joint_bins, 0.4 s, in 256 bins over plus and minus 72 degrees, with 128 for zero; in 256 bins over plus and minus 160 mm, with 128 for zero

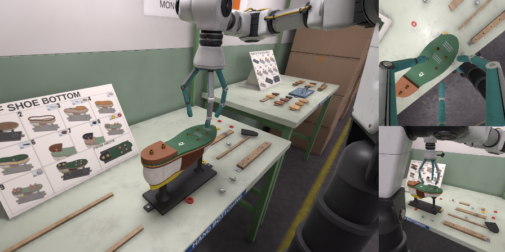R joints 75 44 -78 118 -98 97 78, 385 -104 239, -2 0 -100, -99 10 2, 82, tips 0 -48 199, 41 24 200, -41 24 199. Torso joints 456. Base. Camera 255 429 482, 28 -85 -45, -94 -34 5

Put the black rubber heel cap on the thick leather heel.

128 125 127 126 128 129 129 120 128 128 128 128 128 128 128 128 128 128 88 104 115
